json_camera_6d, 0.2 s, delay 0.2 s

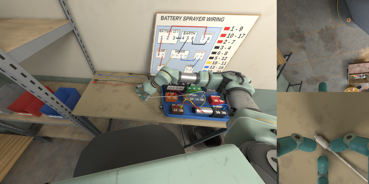R 18 15 652, -50 42 76, 81 54 24, 23, tips 0 -19 133, 17 10 132, -17 10 132. L -411 92 189, 0 64 77, 98 -13 11, 142, tips 0 82 147, 71 -41 147, -71 -41 147. Base. Head -10 50. Camera 531, 0 -64 -77
{"right": {"position": [0.018, 0.015, 0.652], "rotation": [0.307, -0.731, 0.610, 0.808, 0.538, 0.238], "gripper": 0.023, "thumb": [0.000, -0.019, 0.133], "index": [0.017, 0.010, 0.132], "middle": [-0.017, 0.010, 0.132]}, "left": {"position": [-0.411, 0.092, 0.189], "rotation": [-0.173, -0.756, 0.631, 0.985, -0.132, 0.111], "gripper": 0.142, "thumb": [0.000, 0.082, 0.147], "index": [0.071, -0.041, 0.147], "middle": [-0.071, -0.041, 0.147]}, "base": [0.000, 0.000, 0.000], "head": [-0.173, 0.874]}

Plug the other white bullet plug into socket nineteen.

{"right": {"position": [0.016, 0.024, 0.663], "rotation": [0.301, -0.731, 0.612, 0.808, 0.537, 0.243], "gripper": 0.022, "thumb": [0.000, -0.019, 0.133], "index": [0.017, 0.010, 0.132], "middle": [-0.017, 0.010, 0.132]}, "left": {"position": [-0.410, 0.093, 0.189], "rotation": [-0.173, -0.756, 0.631, 0.985, -0.131, 0.112], "gripper": 0.142, "thumb": [0.000, 0.082, 0.147], "index": [0.071, -0.041, 0.147], "middle": [-0.071, -0.041, 0.147]}, "base": [0.000, 0.000, 0.000], "head": [-0.173, 0.874]}
